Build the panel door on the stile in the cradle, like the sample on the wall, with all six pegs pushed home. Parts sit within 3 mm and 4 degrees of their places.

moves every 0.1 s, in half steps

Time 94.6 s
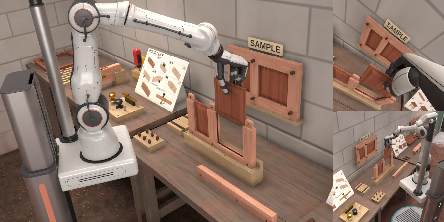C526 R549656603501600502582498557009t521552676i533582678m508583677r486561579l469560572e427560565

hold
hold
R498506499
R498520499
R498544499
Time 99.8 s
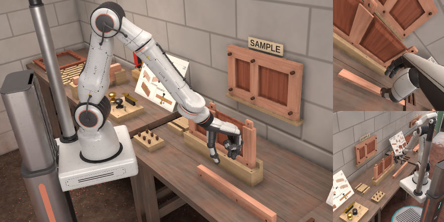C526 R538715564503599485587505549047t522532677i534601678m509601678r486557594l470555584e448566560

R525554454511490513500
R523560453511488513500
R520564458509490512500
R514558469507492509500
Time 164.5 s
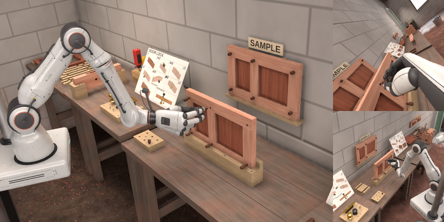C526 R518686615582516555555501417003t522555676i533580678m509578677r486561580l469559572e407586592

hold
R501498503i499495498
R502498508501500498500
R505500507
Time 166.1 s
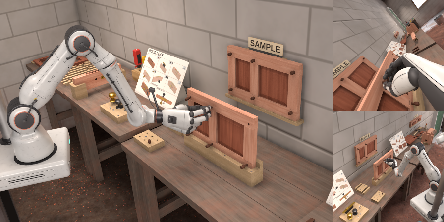C526 R525687620582515555556501417003t522554676i534580677m509578677r486561579l469559572e410590594

Rt499516494i498493497m499493496
Rt500516494i498492497m499492496
R500498500
Rt500512496i499494498m500494498
R498498499t500504499i500498499m500498499
Rt500499500i500501500m500501500
R497498498t500499500i500501500m500501500
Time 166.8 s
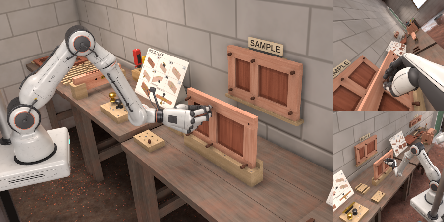C526 R525687620582515555556501417004t522554676i534581677m508578677r486561579l469559572e410590595

R495498497t500498500i499502500m500502500
R494498494t500498500i500502500m500502500
R492498493t500494500i500505500m500507500r500499502l500499502
R489498491t500494500i500506500m500509500
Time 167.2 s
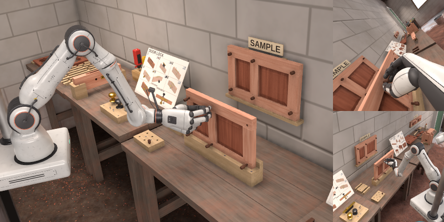C526 R524687619582515555556501417014t521549676i534585677m508584677r486560580l469559573e410589594

R482498487t500495501i500504501r500497508l501497507
R466498475t500497501m501503501r500498506l501498505
R449498468498498499500r500496506l501498508
R434502475485486498500r500498505
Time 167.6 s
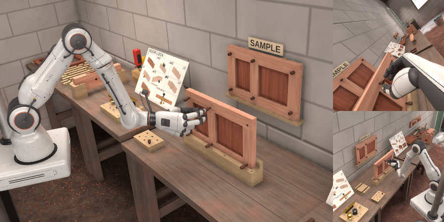C526 R516687614581516556557499418022t521545677i534588678m509589678r486556588l469556581e408587592

R425504489469474498500m500499500l501499505
R430510508460464497500r500500503
R444512525457458498500r500501502
R454516535455456497500r500501502
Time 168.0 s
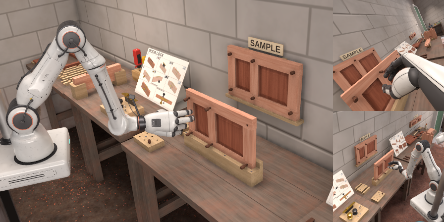C526 R501690618565534568576476440021t521545677i534588678m509588678r486556592l470555584e406582585

R455516541455456494500r500501502
R456518544455456494500
R459518543456456495500
R458522545455454494500
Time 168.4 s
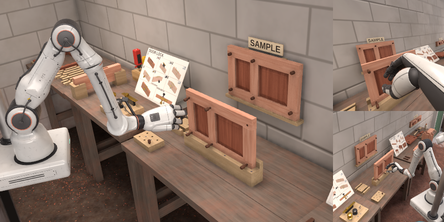C526 R491696628544556571588459477021t521545677i534588678m509588678r486557594l470555584e403580581

R456524544454454492500
R455524545454454492500
R454526547454452492500
R451530548450450490500
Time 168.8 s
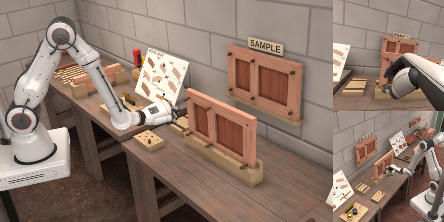C526 R481703638526576559585453524021t521545677i534588678m509588678r486557594l470555584e400577580

R449532547450450490500
R447536548449448489500
R446538549447446488500
R441542549447446488500
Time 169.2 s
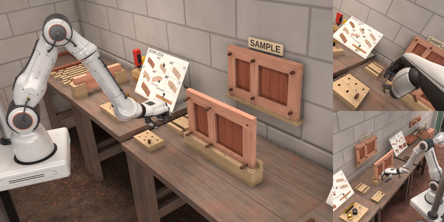C526 R469713647515593534563465569021t521545677i534588678m509588678r486557594l470555584e396575584

R440546546448448486500
R440556544449448484500
R441562542454448484500
R450566533463458488500
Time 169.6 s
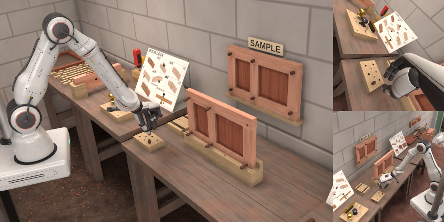C526 R456726655519598504528491596021t521545677i534588678m509588678r486557594l470555584e394575593

R464564523473470491500
R479556508486482496500
R492544502
R497534498501500498500
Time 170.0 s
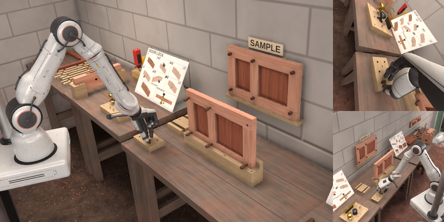C526 R453737657521598496517501599021t521545677i534588678m509588678r486557594l470555584e398581600

R499526497
R499516497
R499508497502500501500
R498502499
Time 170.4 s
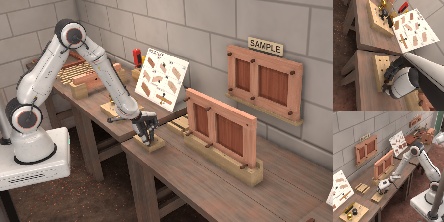C526 R453742657522598496517500599021t521545677i534587678m509588678r486557594l470555584e401584602

hold
Ri500501500
hold
Rt500503500i500497500m500497500
Rt500505500i500495500m500495500
Ri500495500m500494500
Rt500504500i500494500m500494500
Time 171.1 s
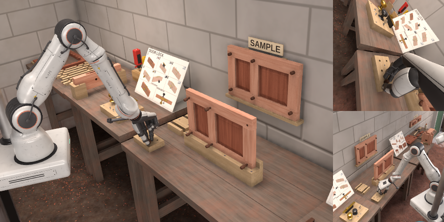C526 R453742657521598496517500599014t521548677i534584678m509584678r486557594l470555584e401584602

Rt500504500i500495500m500494500
Rt500504500i500494500m500494500
Rt500499500i500494500m500499500
Rt500505498i500498499m500497498
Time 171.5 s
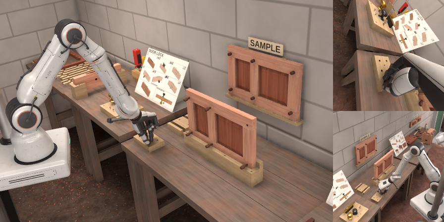C526 R453742657522598496517500599006t522550677i534577679m509579679r486557594l470555584e401584602

Rt501513496i499496498m499493496r500501497l500501497
R499500497t502520493i498494496m499490495r500500496l501501496
R499498497t501515496i498495498m499492497r500500496
R499490497m500491496r500500496l501501496
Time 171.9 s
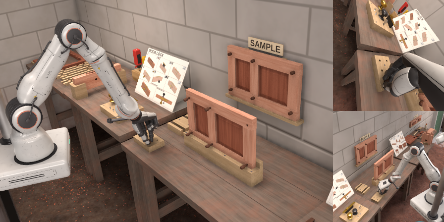C526 R453742657521598496517500599003t522554676i534577677m509579678r486557590l470556581e401584602

R498478499t500513496i499494498r500500496
R498458499r500500496l501501497
R501436498m499491496r500501496l500501497
R508418491503506502500t500514495r500501496l500501497
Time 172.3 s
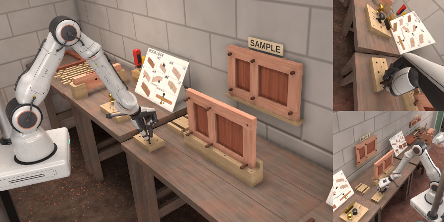C526 R453734657522598497517500599003t522553676i534577678m509579678r486557585l470557577e396579599

R518410481510512503500t500516494i498493497m499489495r499501496l500501497
R546410457523526509500t500518493i498492497m499488494r499501497l500501497
R571416435535540516500t500519493r499501497
R589428415543550518500r500502498l500501498
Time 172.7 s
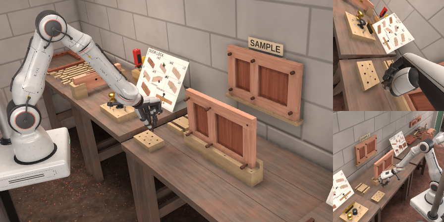C526 R462715650516598509535486593002t522554676i534576677m509579678r486559581l469559573e389571587

R594438407548554517500
R597448402551556516500
R596456396552558514500t500518494r499502499
R591464396553558512500
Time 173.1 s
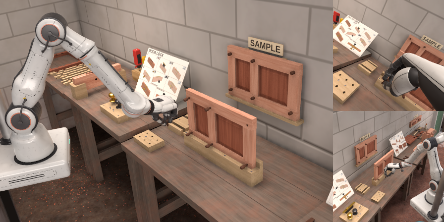C526 R480704634513593535566466566001t523555676i534576677m508579678r486560580l469559572e394573575

R590468393554558511500
R589472392553556508500
R586474393553558508500
R584476392555558509500
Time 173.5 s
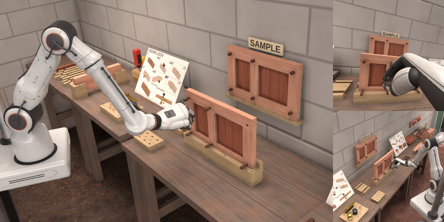C526 R502695610529572563589456510001t523555676i534576677m508579678r485561579l469560572e402578566

R583478391556558507500
R580482391555558505500
R579484393556558503500
R578486398556558503500
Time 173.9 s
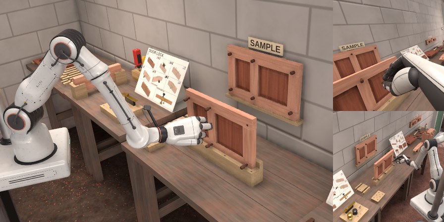C526 R521689587554545571584468457001t523555676i534576677m508579678r485561579l469560572e409585560

R580490403556556503500t499517494m500487494
R577492420552550503500
R576494438546546501500
R568494470532534500500
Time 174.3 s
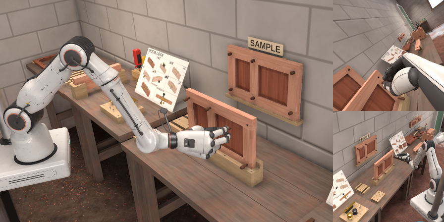C526 R540686569577520561563494423001t523555676i534576677m509579678r485561579l469560572e416592562

R558496499519522499500t498517494m499488494
R541498510
R520498509
R506498506
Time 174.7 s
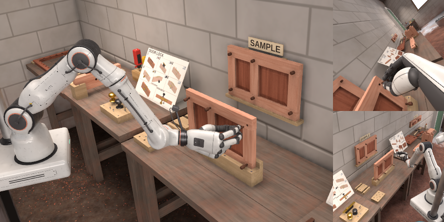C526 R549686570582515555556501417001t523555676i534576677m509579678r485561579l469560572e419595565

Rt497511496i498496499m499490495
hold
hold
R500498504501498498500
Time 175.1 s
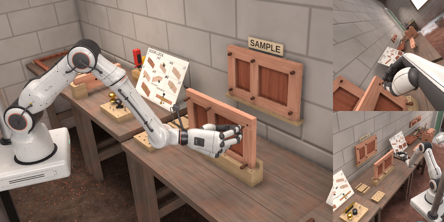C526 R550686570582515555555500417002t522554676i533576678m508579678r485561579l469560572e419595566

R502498508
R507500509
R508500507501500498500
R507502504
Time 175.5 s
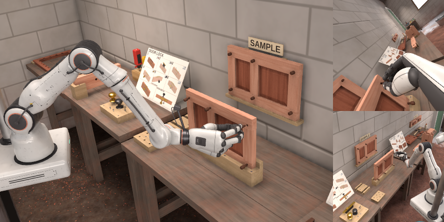C526 R551686572582514556556500417002t522554676i533576678m508579678r485561579l469560572e420597566

R506504501
R508502502
R507498504
R508498507
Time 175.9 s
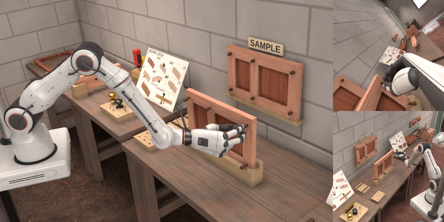C526 R553687572582514556556500417002t522554676i533576678m508579678r485561579l469559572e421598566

R508498507
R510498511
R512498512
R513498510
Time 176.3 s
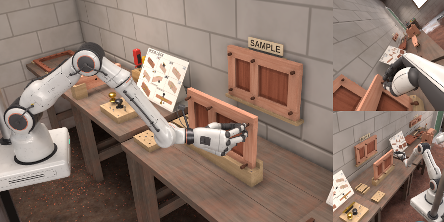C526 R555687574582513556556500417002t522554676i533576678m508579678r485561579l469559572e422599568

R511498509t497512496m500490495
Rt497514495i499494497m500489494
R502498504t498517494m500488494
Rt498518494i498493498m500487494
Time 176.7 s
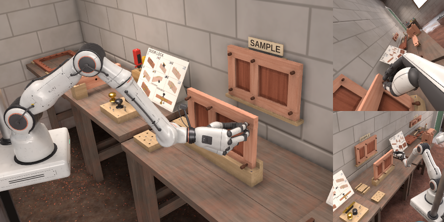C526 R557687575582514556556501417001t522554676i534575677m508579678r485561579l469559572e423600568

Ri498494498
Rt498513495i498495498m500490495
Rt499505499i500498499m500497499
R499498502t500499500i500500499m499500500
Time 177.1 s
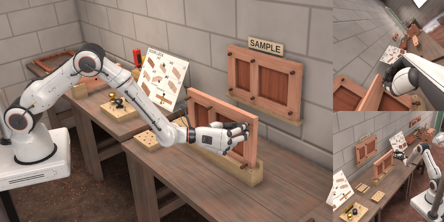C526 R557687575582514556556501417002t522554676i534576677m509579678r485561579l469559572e423600568

R497498501t500499500i500501500m499501500
R497498498t500498500i500502500m500502500
R495498497i500503500m500502499
R491498495t500494500i500508500m500507499r500499502l500499502
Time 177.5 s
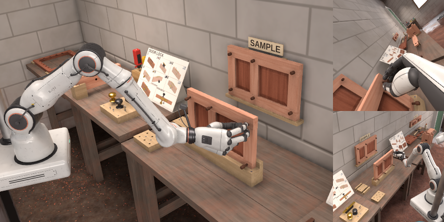C526 R557687575582514556556500417006t521551676i534578677m508581679r485561579l469560572e423600568

R488496493t500493500i500511500m500509499
R484496488t500495500i500509501m501507500r500497508l501497507
R473498479i500504501m501502500r500498505l501498504
R458500473500498500500r501496506l501498508
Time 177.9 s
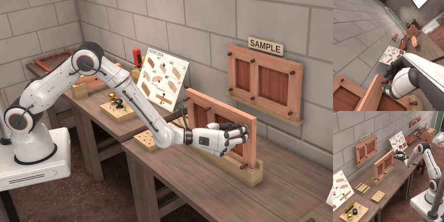C526 R553687572582514555556500417022t521545676i534589678m509590678r486558586l469557578e421598567

R440500472501492503500r500499507
R433500477499486506500l501499506
R437500493499480509500r500501505
R447502508500474512500
